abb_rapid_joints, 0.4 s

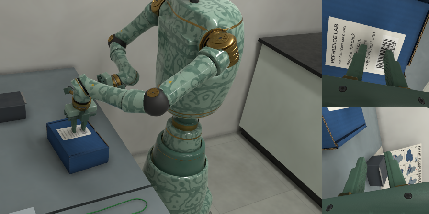R joints 41 33 -87 119 -10 -91 25, 458 -74 151, 95 15 -28, 27 5 96, 30. L joints 71 19 -82 76 97 -88 1, 521 59 90, 3 -17 -99, -99 -17 0, 29. Torso joints 347. Base. Camera 810 1218 945, -41 -75 -52, -90 41 12
T_ROB_R: MoveAbsJ [41.4,33.5,-86.6,119.3,-9.9,-91.3,24.7], vmax, fine, tool0;
T_ROB_R: g_MoveTo 30.0;
T_ROB_L: MoveAbsJ [70.8,19.2,-82.2,76.3,96.6,-88.4,1.5], vmax, fine, tool0;
T_ROB_L: g_MoveTo 28.5;
Set_torso [347.4];
Set_base [0.0,0.0,0.0];

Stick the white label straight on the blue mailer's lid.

T_ROB_R: MoveAbsJ [41.4,33.5,-86.6,119.4,-9.9,-91.4,24.6], vmax, fine, tool0;
T_ROB_L: MoveAbsJ [74.8,24.6,-81.4,84.0,102.7,-93.7,5.6], vmax, fine, tool0;
T_ROB_L: g_MoveTo 34.5;
